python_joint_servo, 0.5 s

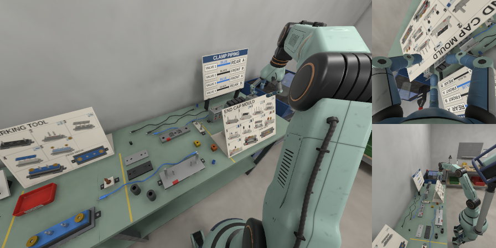R joints 35 26 62 5 78 -59, 497 -330 335, 13 -7 -99, 91 41 10, 51, tips 0 -34 137, 29 17 136, -29 17 136. Torso joints 298. Base. Head -15 45. Camera 50 189 673, 68 -18 -71, -26 -97 0
arm.servo_j([0.616, 0.454, 1.087, 0.087, 1.362, -1.034])
arm.gripper.move(0.051)
arm.move_thumb(0.000, -0.034, 0.137)
arm.move_index(0.029, 0.017, 0.136)
arm.move_middle(-0.029, 0.017, 0.136)
torso.move(0.298)
base.move(0.000, 0.000, 0.000)
head.move(-0.260, 0.785)

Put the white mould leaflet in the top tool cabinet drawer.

arm.servo_j([0.668, 0.532, 1.017, 0.226, 1.363, -0.909])
arm.gripper.move(0.037)
arm.move_thumb(0.000, -0.028, 0.132)
arm.move_index(0.019, 0.011, 0.128)
arm.move_middle(-0.019, 0.011, 0.129)
